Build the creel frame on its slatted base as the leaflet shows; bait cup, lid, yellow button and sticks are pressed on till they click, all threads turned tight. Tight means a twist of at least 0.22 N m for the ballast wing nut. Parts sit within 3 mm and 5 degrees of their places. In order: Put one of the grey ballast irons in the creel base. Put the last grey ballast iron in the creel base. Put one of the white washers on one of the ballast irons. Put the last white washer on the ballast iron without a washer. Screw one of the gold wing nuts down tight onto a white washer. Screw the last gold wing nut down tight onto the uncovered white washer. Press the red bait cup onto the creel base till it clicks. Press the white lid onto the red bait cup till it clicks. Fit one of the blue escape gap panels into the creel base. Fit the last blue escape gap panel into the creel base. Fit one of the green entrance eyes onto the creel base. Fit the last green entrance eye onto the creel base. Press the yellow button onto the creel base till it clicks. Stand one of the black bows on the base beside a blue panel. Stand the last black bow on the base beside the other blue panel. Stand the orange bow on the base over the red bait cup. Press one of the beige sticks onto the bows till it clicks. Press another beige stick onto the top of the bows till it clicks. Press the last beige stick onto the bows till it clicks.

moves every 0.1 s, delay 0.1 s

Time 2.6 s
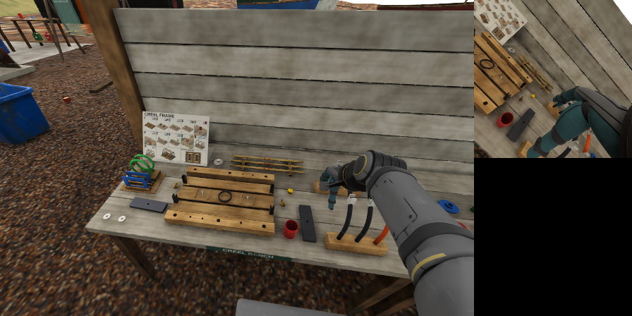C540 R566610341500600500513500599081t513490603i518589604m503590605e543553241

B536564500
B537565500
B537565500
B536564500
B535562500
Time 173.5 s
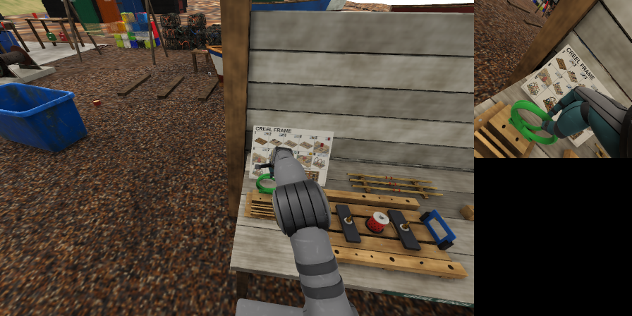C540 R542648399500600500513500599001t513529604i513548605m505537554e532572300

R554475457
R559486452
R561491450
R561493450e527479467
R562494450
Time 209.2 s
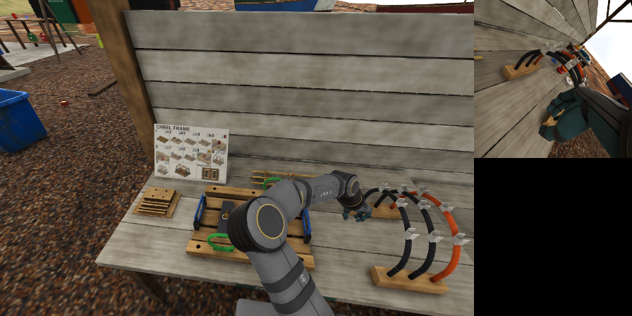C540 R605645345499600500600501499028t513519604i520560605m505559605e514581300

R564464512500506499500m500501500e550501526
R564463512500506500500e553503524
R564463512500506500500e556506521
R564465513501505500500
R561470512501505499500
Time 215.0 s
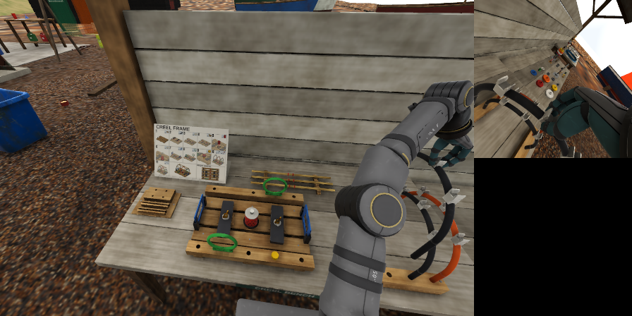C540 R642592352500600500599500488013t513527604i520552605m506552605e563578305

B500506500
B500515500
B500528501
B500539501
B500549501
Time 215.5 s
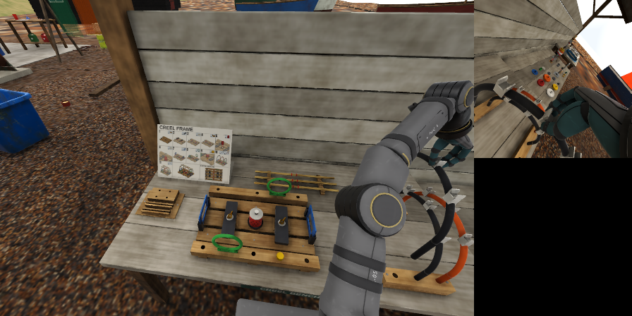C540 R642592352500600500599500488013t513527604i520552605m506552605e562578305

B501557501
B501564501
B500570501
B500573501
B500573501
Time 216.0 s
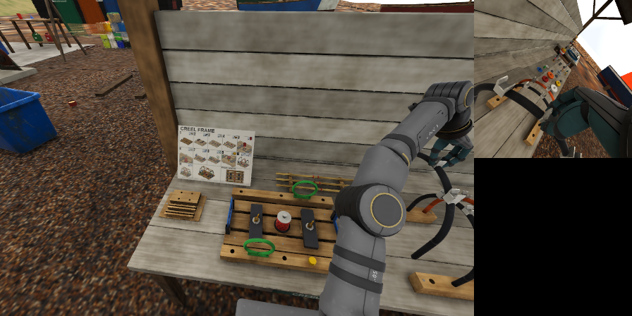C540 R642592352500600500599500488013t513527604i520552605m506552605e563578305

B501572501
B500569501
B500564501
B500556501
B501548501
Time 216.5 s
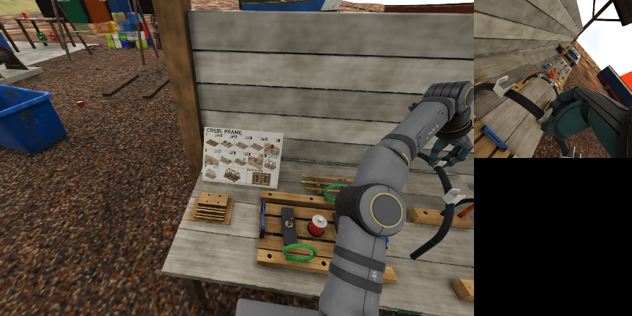C540 R642592352500600500599500488013t513527604i520552605m506552605e563578305

B501538501
B500527501
B500514500
hold
hold
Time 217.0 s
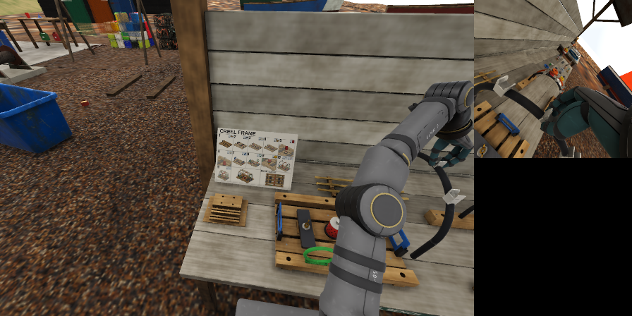C540 R642592352500600500599500488013t513527604i520552605m506552605e563578305

hold
hold
hold
hold
hold
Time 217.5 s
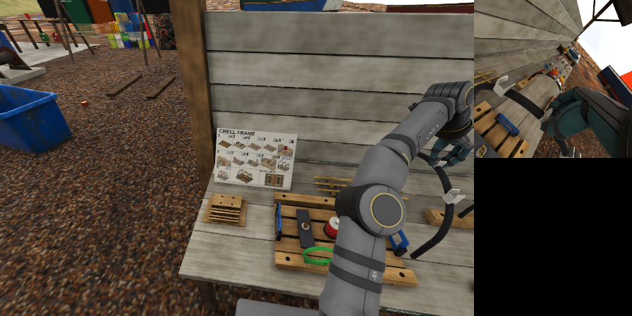C540 R642592352500600500599500488013t513527604i520552605m506552605e563578305

R488495502
R474491504
R453492508
R437498510
R427503511
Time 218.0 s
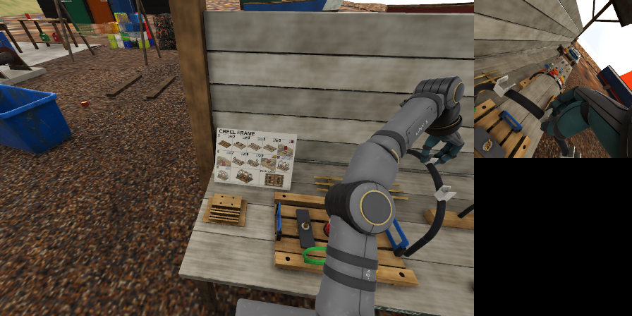C540 R631590354500600500599500488013t513527604i520552605m506552605e552575305

R423506511e434495494
R422506511
R422507512
R422507513
R422507512
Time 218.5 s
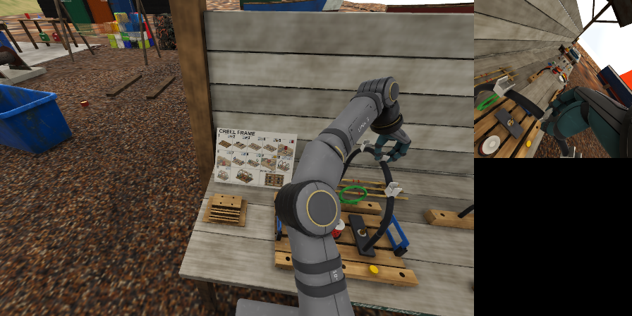C540 R601593359500600500599500488013t513527604i520552605m506552605e529574302

R423506512500501501500
R423507512
R424510512e467512491
R426516512
R433529511499500500500
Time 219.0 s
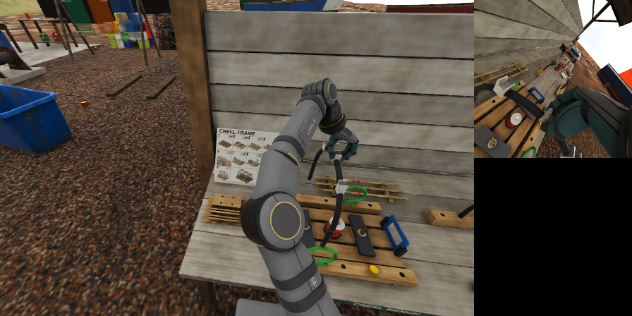C540 R571596363500600501599500487013t513527604i520552605m506552605e514577297

R443542509
R462555506
R479560503
R492554501
R499543500
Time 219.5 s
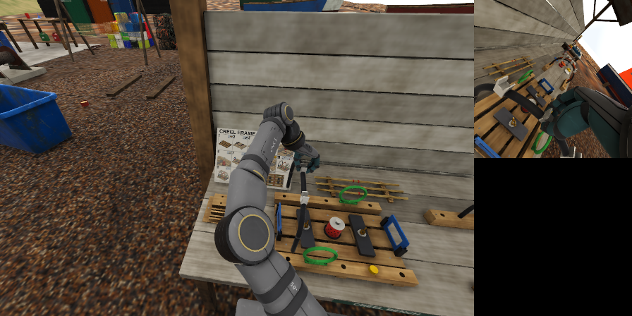C540 R555616366500600500599500487013t513527604i520552605m506552605e504585294

R501528500
R502518500
R501512499
R501510500
R501508500
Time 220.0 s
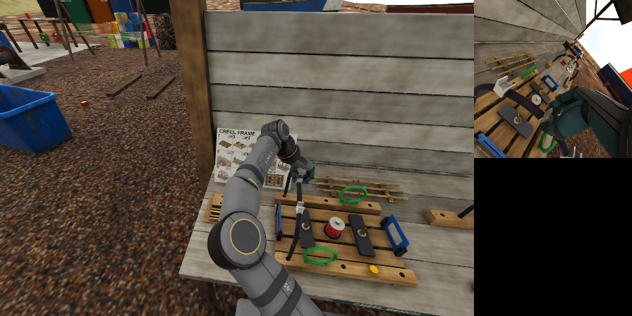C540 R555625366500600500599500487013t513527604i520552605m506552605e502587294

R501505500
R501503500
hold
hold
R501500500
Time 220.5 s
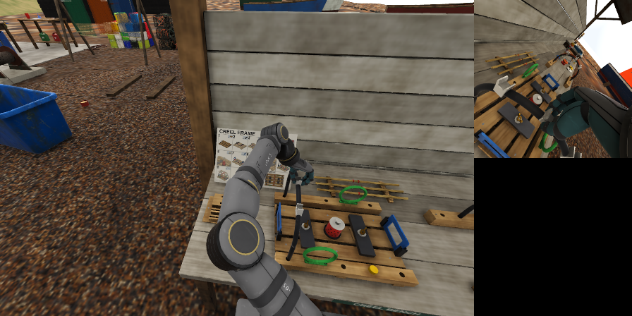C540 R555626366500600500599500487013t513527604i520552605m506552605e501588294

hold
Rt503522491i499491497m498489495
hold
hold
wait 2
R502499500
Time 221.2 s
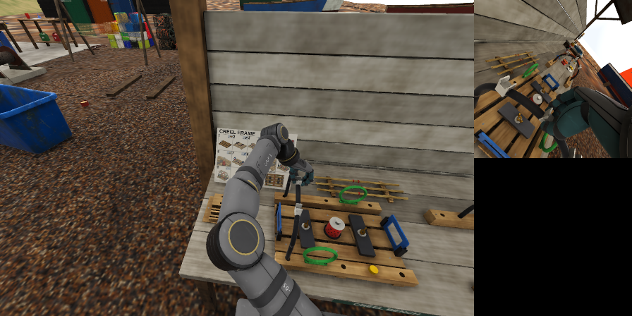C540 R555626366500600500599500487013t513527604i520553605m505552605e501588294

hold
hold
hold
R502500500
R502500500500499500500e498503500
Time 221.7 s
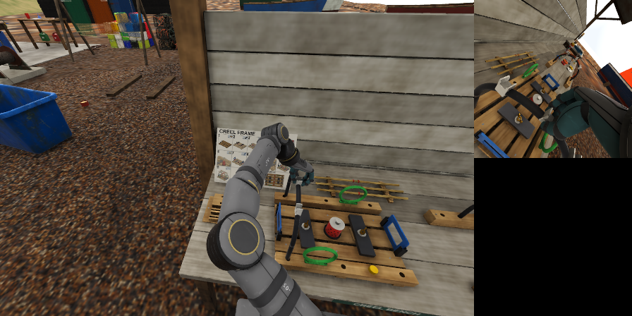C540 R555626366500600500599500487013t513527604i520553605m505552605e501588294

R502501501500498500500t501521492m500490496
R501501501500497500500
R501501501
R501502501
R501504501
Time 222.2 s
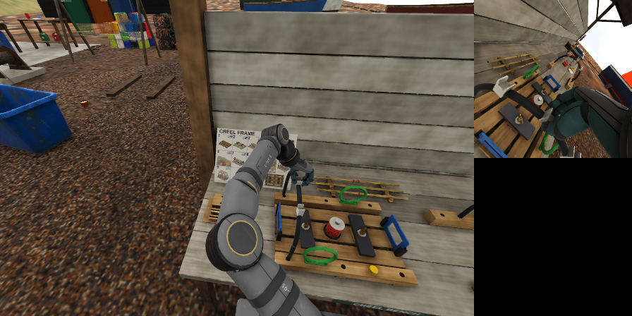C540 R556627366500600500599500490013t512527604i520553605m505553605e501589294

R501506500
R501507500
R501507500
R501499500
hold
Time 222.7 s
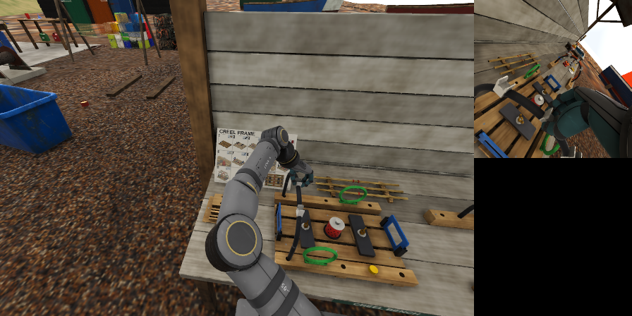C540 R556629367500600500599500490013t513527604i520552605m505552605e500589294

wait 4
Rt503521492m499489495
hold
R501498500
hold
hold
hold
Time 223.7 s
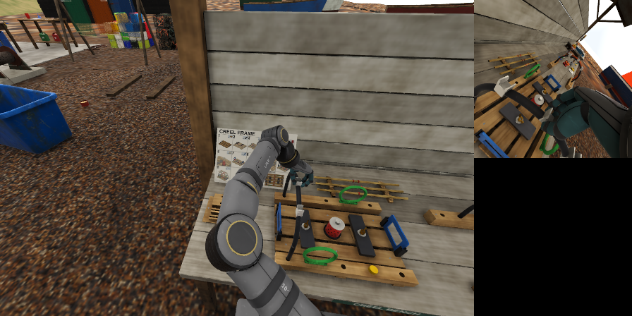C540 R556628366500600500599500490013t513527604i520553605m505552605e501589294

R501498500
hold
R501497500
R502497500
R502497500
R501497500
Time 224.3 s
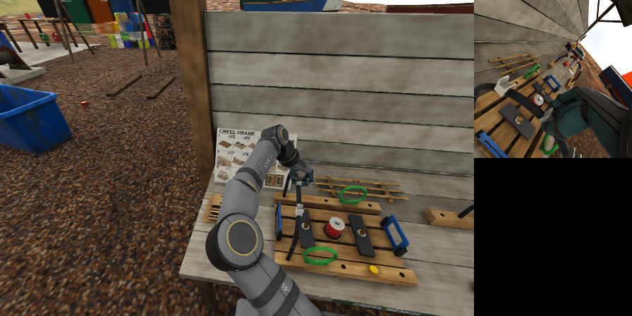C540 R556627366500600500599500490013t513527604i520553605m505552605e501588294

hold
hold
R501499500
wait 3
R501500499
hold
R501501498t501521492i498490497
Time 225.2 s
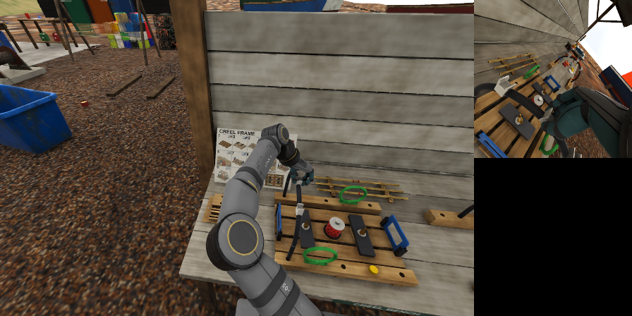C540 R556627366500600500599500490013t513527604i520553605m505552605e501588294

R501501498
hold
R500502499
R501504499
R501506500
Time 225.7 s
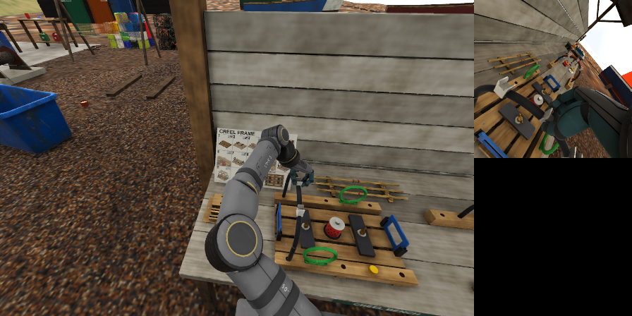C540 R555628366500600500599500490013t512527604i520553605m504552605e500588293

R501507500
R501507500
R501499500
hold
hold
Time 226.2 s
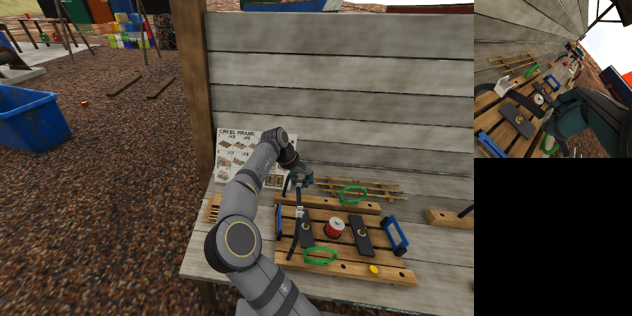C540 R555629366500600500599500490013t512527604i520553605m504552605e500589293

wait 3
R501499500
R501498500
R501497500
hold
R501497500i498489496
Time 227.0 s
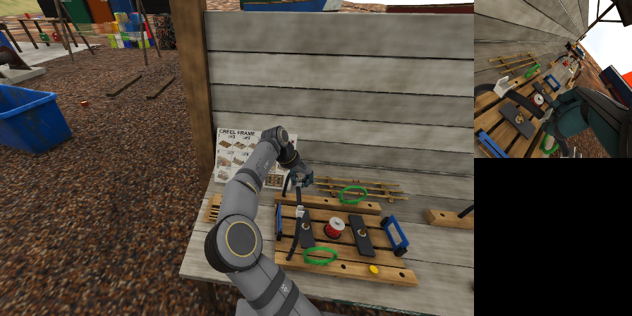C540 R555628366500600500599500490013t512527604i520552605m504552605e500588293

R501497500
R501496500
R501496500
R501496500
R501496500
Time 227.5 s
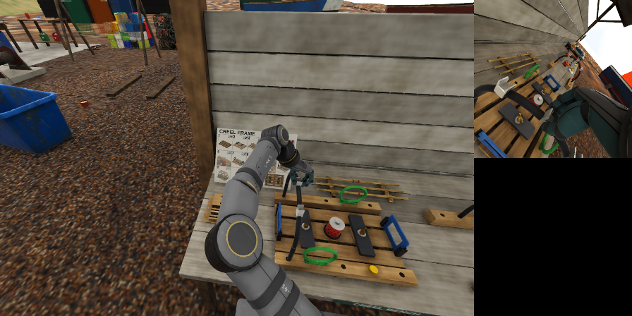C540 R555627366500600500599500490013t512527604i519552605m504552605e501588293

hold
R501497500
hold
hold
hold
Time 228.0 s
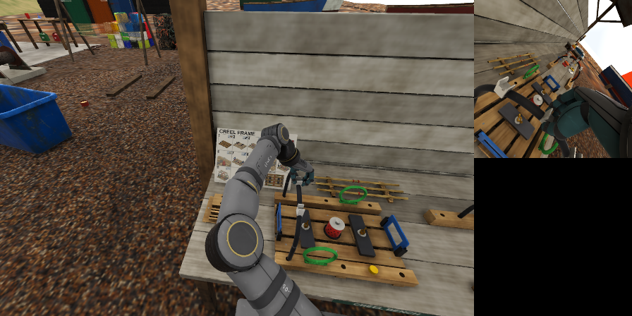C540 R555626366500600500599500490013t512527604i519552605m504552605e501588293

hold
R501500501
R501500501500501500500
R502501502
R502501502500502500500
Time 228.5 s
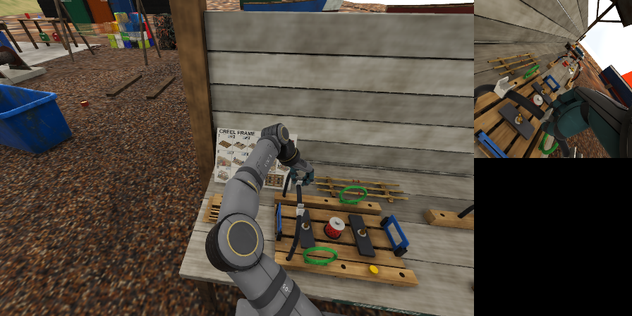C540 R555626366500600500599500489013t512527604i519552605m504552605e501588293

R502501503
R502501502
R501503502
R501505501
R501506500
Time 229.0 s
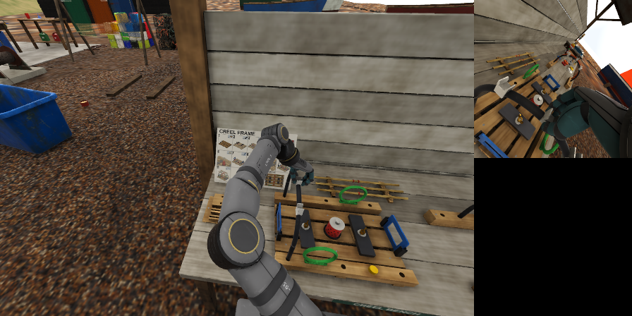C540 R556627367500600500599500488013t512527604i519552605m504552605e501589294

R501507500
R501507500
R501508500
R501507500
R501507500
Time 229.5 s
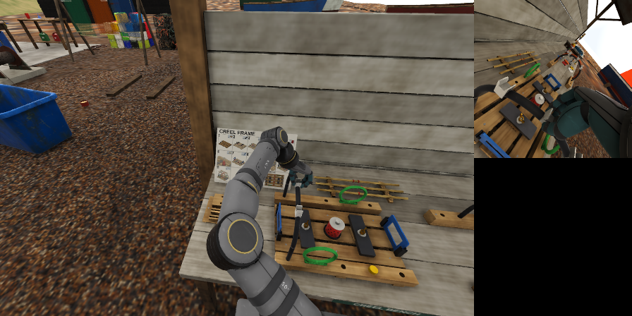C540 R556631367500600500599500488013t512527604i519552605m504552605e501590294

R501507500
R501507500
R501507500
R501507500
R501507500
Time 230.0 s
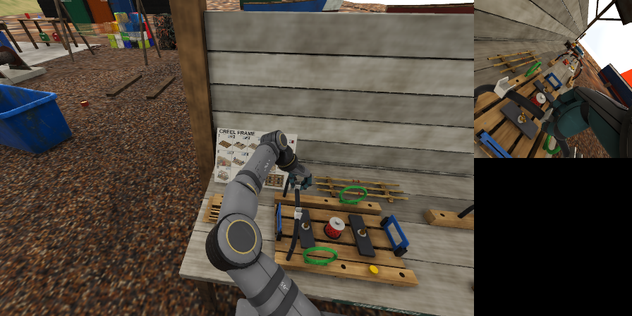C540 R556634367500600500599500488013t512527604i519552605m504552605e500591295

R501508500
R501508500
R501508499
R501507499
hold
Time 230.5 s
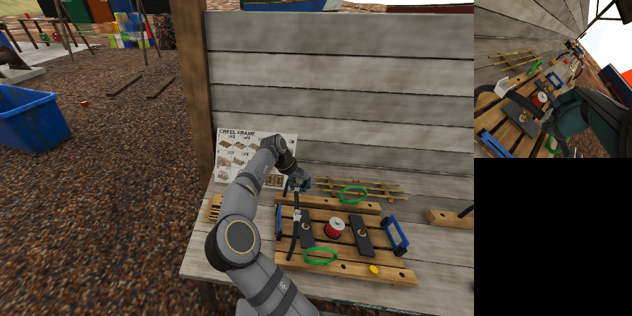C540 R556637367500600500599500488013t512527604i519552605m504552605e500592295

R501499500
hold
hold
hold
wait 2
R501499501t502517494i499490497m500491496
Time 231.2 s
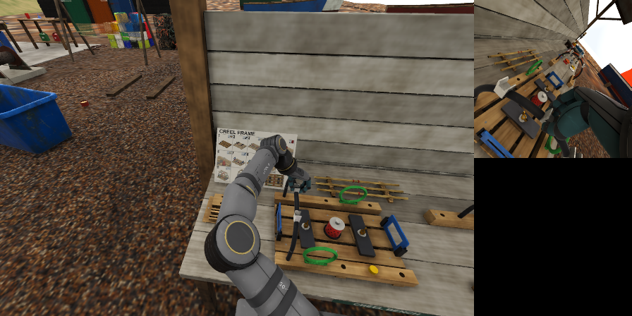C540 R556636367500600500599500488013t512527604i519552605m504552605e500591294

R501500501t501507498i500496499m500496499
Rt500499500i500501500m500501500
Rt500499500
Rt500499500i500502500m500502500
R501498500t500499500i500502500m500502500
R501489500t500496500i500505500m500505500
R501479500t501494500i500506500m500505500
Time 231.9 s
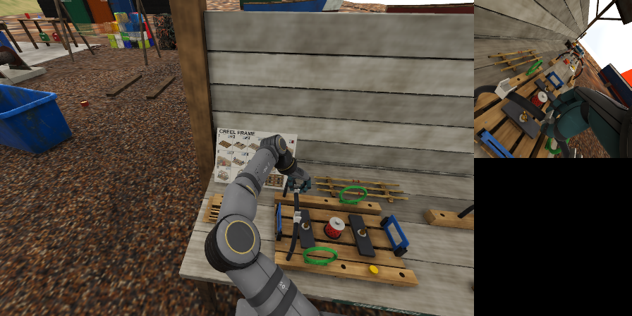C540 R556636367500600500599500488019t511524604i519556605m504556605e500591295

R501472500t501495500i500504500m501504500
R502471500
R502478500
hold
hold
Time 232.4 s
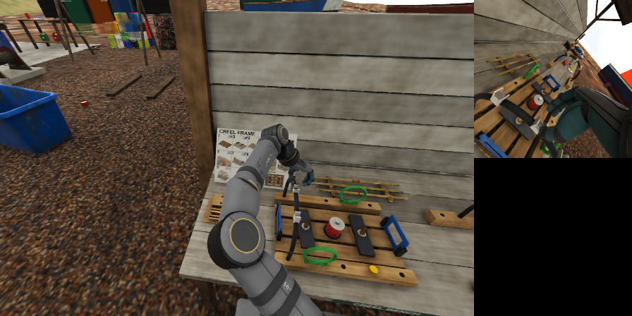C540 R556627367500600500599500488028t512519604i519560605m505559605e502588294

hold
Ri501500500
hold
B500498500
B502492500
B504483500
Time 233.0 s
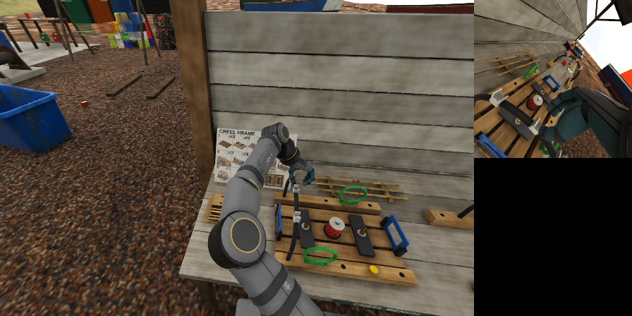C540 R556626367500600500599500488028t512519604i520560605m505559605e503588294

B506472500
B507463500
B509454500
R501500500 B510447500
B512440500
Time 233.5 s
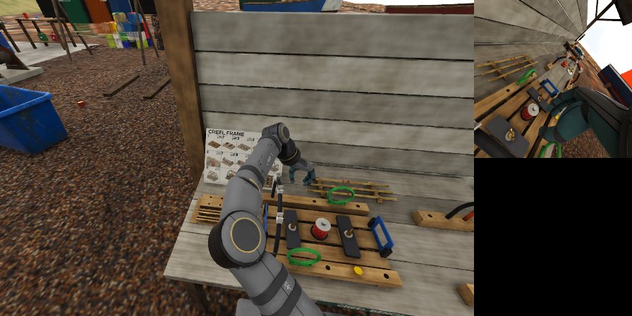C540 R556626367500600500599500488028t512519604i520560605m505559605e503588294

B513435500
B514431499
B514428499
B515426500
B515425500
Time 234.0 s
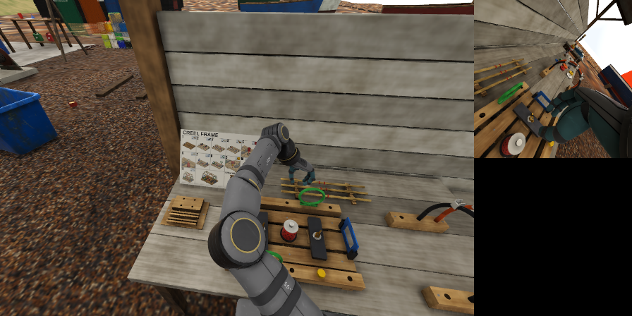C540 R556627367500600500599500488028t512519604i520560605m505559605e502588294

B515426500
B514429500
B513433500
B512438500
B511444499
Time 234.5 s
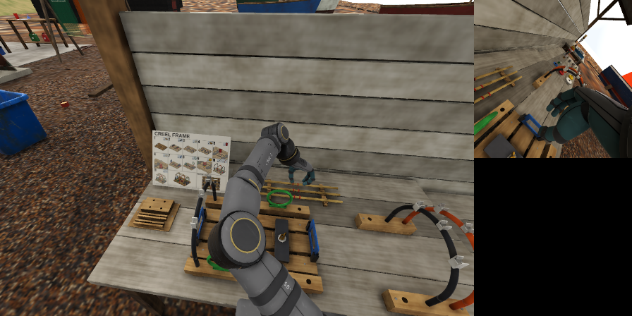C540 R556627367500600500599500488028t512519604i520560605m505559605e502588294

B510451500
B508459500
B506467500
B505477500
B503487500
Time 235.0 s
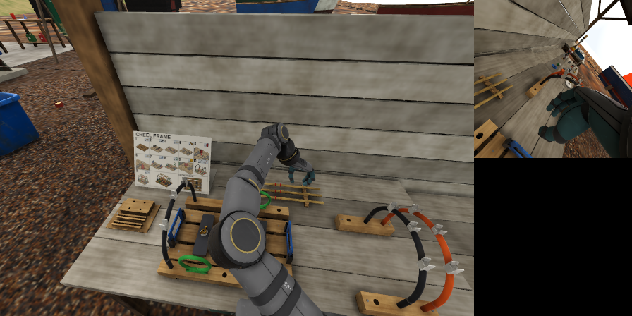C540 R555627367500600500599500488028t512519604i520560605m505560605e501588294

hold
hold
hold
hold
hold
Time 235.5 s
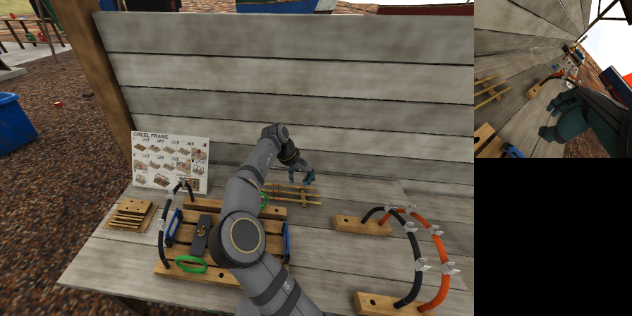C540 R556627367500600500599500488028t512519604i520560605m505560605e502588294

R514499494m500501500
R528499487
R546498479
R557497473
R563497470
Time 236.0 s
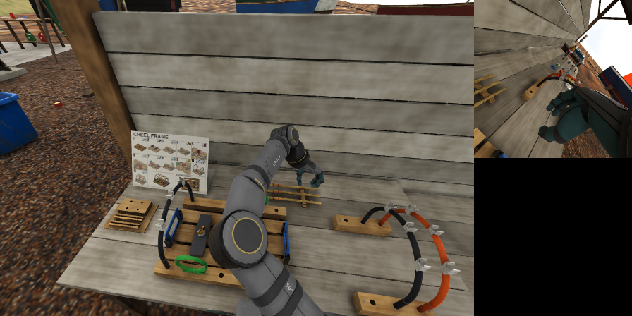C540 R566626362500600500599500488029t512519604i520560605m505560605e503585293

R565497469
R566497469500501500500e517487505
R566497469e520488508
R566497468
R566497468
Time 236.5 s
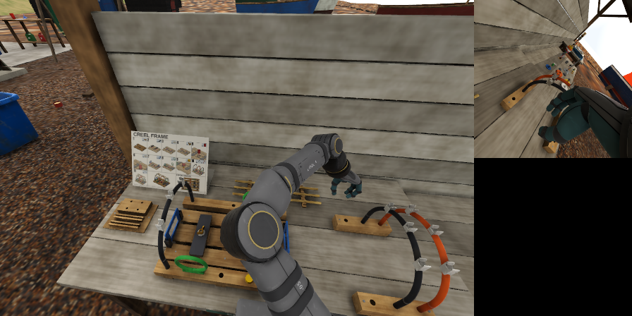C540 R591625350499600500599500487029t512519604i520560605m505560605e510579295

R566497468
R566497469
R566497469
R566497469
R565498469
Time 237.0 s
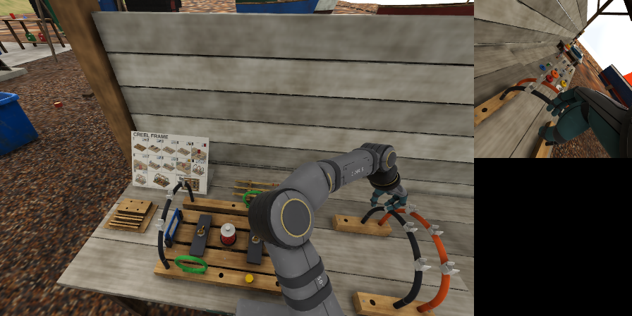C540 R617624338499600500599501487029t512519604i520560605m505560605e524573299

R562502471
R547512478
R530522486
R514522493
R505516497
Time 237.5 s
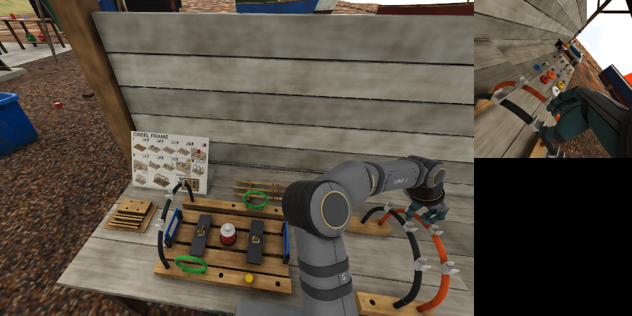C540 R634629330500600500599500487029t512519604i520560605m505560605e536571301

hold
R500504500
R500502501500501500500
R500501501
hold
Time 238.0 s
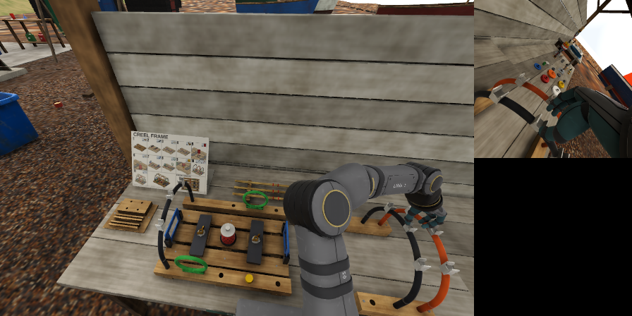C540 R634631330500600500599500487029t512519604i520560605m505560605e536572302

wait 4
R500500500
hold
hold
R500507500
R499514500
R499521500500499500500
R500522500t501503500i500497500m500497500
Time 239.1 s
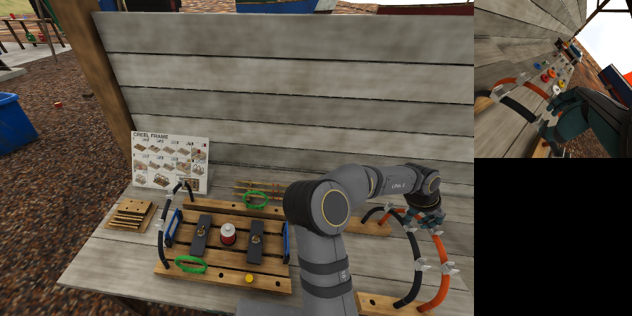C540 R634633330500600500599500486029t512519604i520560605m505560605e536573302

R500517500t501505500i500495500m500495500
R501511500m500495500
Rt500504500i500495500m500495500
Rt500504500i500495500m500495500
Ri500495500m500495500
